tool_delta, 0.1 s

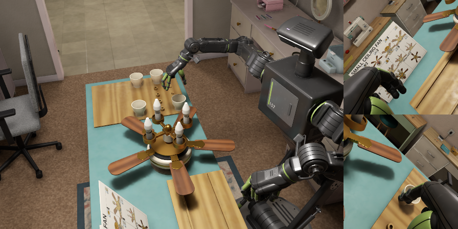R -20 1019 1502, 0 100 -1, -93 0 -37, 92, tips 14 -8 124, 23 97 127, 6 101 126, -10 40 66, -21 39 60. L 234 852 652, 0 100 1, 98 0 -18, 48, tips 15 -15 124, 24 -78 125, 6 -79 126, -9 -40 66, -22 -39 60. Base. Camera 1220, -2 63 78, 100 4 0

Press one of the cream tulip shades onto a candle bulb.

R471477533500499487501t500500500i500504499m500499500r500500499l501500499 L500500500500500500501t500501500i500500500m500499500r500500500l500500499 B500500500
